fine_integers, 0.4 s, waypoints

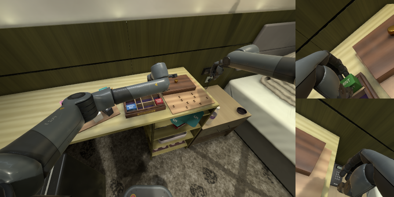R 729 -419 141, -1 1 -100, 100 0 -1, 13, tips 17 32 124, 25 62 125, 6 62 124, -13 40 66. L 679 -33 83, 1 1 -100, -96 -27 -1, 21, tips 16 -26 123, 25 -64 124, 6 -63 125, -13 -42 57. Base. Camera 130 1 560, 69 1 -73, 2 -100 0
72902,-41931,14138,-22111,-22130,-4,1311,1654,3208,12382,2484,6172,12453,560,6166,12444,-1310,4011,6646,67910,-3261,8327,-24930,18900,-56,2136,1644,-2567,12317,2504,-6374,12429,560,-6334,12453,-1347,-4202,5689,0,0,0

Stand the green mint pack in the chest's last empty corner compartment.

72893,-41907,14145,-22110,-22131,-2,1302,1670,3299,12283,2465,6169,12454,560,6201,12444,-1327,4009,6656,67864,-3314,6188,-24929,18911,-59,718,1773,-3236,12221,2484,-6136,12460,560,-6049,12311,-1324,-4123,5732,0,1,2
